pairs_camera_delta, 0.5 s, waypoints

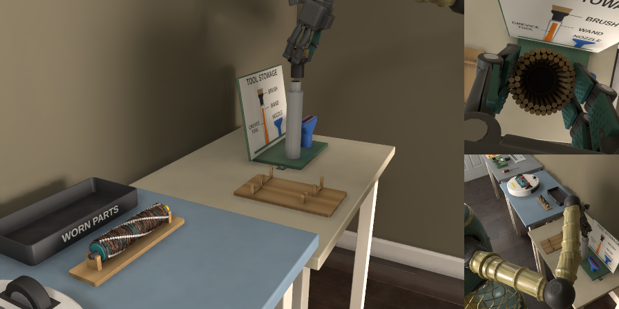R 185 -280 1223, -32 80 51, 58 -26 77, 56. Camera 1230, -1 -94 -34

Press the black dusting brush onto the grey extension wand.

position x=-2 y=+33 z=+21 rotation rx=+0.2 ry=-0.2 rz=+0.5 grip=-9
